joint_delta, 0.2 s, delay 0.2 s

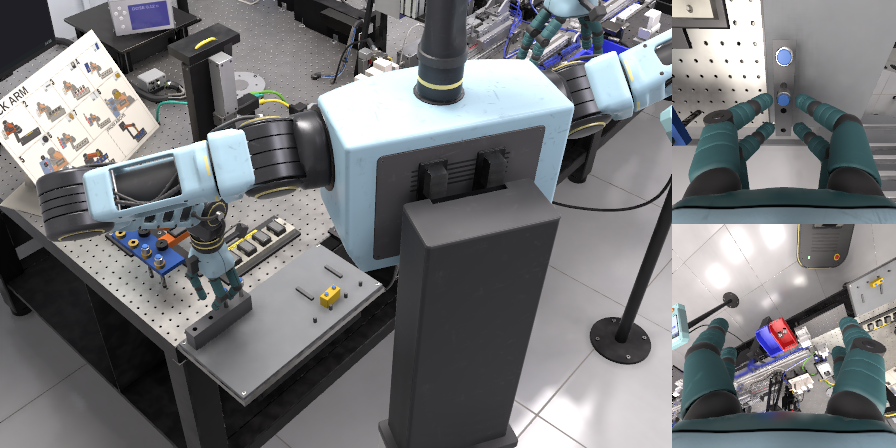R joints 36 120 -11 130 -53 95 120, 290 -347 496, 0 0 -100, 0 100 0, 112, tips 19 -66 131, 19 66 131, -19 66 131, -19 -66 131. L joints 42 81 -90 123 -127 56 -97, 282 319 94, 0 0 -100, -87 -50 0, 22, tips 18 19 131, 19 -19 131, -19 -19 131, -19 19 131. Torso joints 922. Base. Camera -758 396 1180, 71 -22 -67, -30 -95 0

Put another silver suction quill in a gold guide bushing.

L491486495482489488504498t500498500i500503500m500502500r500498500 B500500500
